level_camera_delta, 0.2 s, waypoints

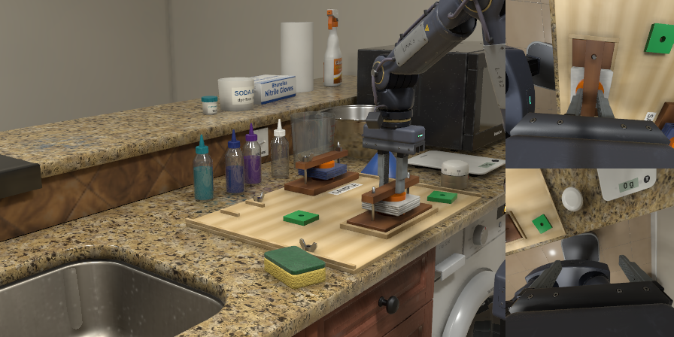R 584 222 1418, 0 100 0, 79 0 61, 110. L 267 353 1242, 0 100 0, -75 0 66, 25. Base. Camera 1347, -1 24 97, 100 2 0

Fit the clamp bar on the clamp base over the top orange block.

R500500500500500500500 L500503500501500500515 B500500500
